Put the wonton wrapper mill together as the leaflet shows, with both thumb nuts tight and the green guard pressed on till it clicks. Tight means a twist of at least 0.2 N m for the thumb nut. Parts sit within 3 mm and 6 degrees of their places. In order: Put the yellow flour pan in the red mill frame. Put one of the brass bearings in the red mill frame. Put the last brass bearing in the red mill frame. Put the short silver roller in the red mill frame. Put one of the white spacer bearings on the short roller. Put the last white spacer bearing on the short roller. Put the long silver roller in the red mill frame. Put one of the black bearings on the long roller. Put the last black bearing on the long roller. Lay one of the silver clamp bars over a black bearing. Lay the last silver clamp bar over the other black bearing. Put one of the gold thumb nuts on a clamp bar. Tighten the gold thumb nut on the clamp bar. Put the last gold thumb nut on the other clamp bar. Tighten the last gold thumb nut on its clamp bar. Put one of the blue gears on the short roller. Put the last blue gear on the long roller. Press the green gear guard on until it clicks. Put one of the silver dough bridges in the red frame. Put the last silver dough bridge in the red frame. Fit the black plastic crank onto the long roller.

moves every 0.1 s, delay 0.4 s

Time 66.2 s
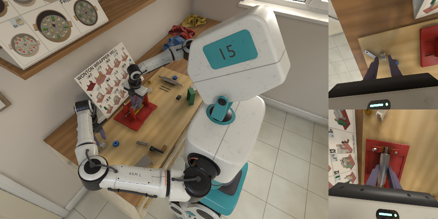C550 R458712427492600504585509449031e533628448 L418712366500600500558500581034e447641297

R500500500500500500508
hold
hold
hold
hold
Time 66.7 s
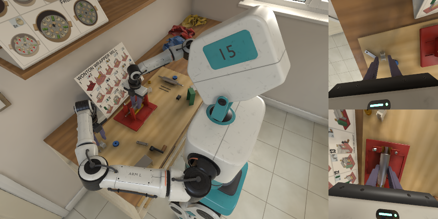C550 R458712428492600504585509449031e533628448 L418712366500600500558500581034e447641297

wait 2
R501494500 L499504500
R501485500 L499509500
R500473500500501500500 L500513500
R501462503500502500500 L500515500e500502501
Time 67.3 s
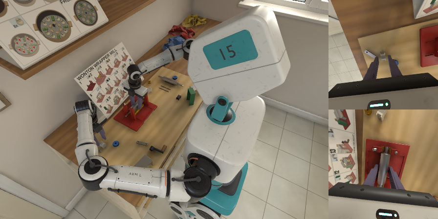C550 R458712427492600504585509449039e533628448 L418712366500600500558500581034e447641297

R505454512499504499500 L500513500e500502501
R510454525499506498495 L500508500
R516468540499508498500 L500506500
R520487551498509498500 L499504500500500500475
